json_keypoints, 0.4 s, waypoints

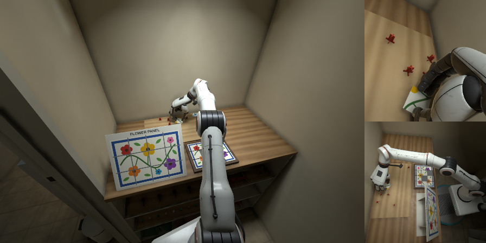R 783 -175 899, 1 0 -100, 57 82 0, 34, tips 21 40 176, 33 94 177, 9 97 178, -14 57 88, -30 57 80. Base. Camera 22 122 1517, 72 -30 -62, -39 -92 0
{"arm": {"points": [782.3, -175.0, 1019.4, 767.5, -196.7, 899.3, 798.3, -152.7, 899.6], "thumb": [21.4, 40.4, 176.0], "index": [33.1, 93.6, 177.3], "middle": [9.2, 97.2, 177.6], "ring": [-13.8, 56.7, 88.5], "little": [-29.7, 56.5, 79.5]}, "base": [0.0, 0.0, 0.000]}

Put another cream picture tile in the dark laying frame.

{"arm": {"points": [782.2, -175.3, 1024.8, 771.5, -191.0, 904.7, 794.0, -159.0, 904.9], "thumb": [22.4, 46.8, 174.6], "index": [32.9, 92.1, 176.6], "middle": [9.0, 93.8, 176.5], "ring": [-13.7, 57.7, 83.1], "little": [-29.7, 57.8, 75.3]}}
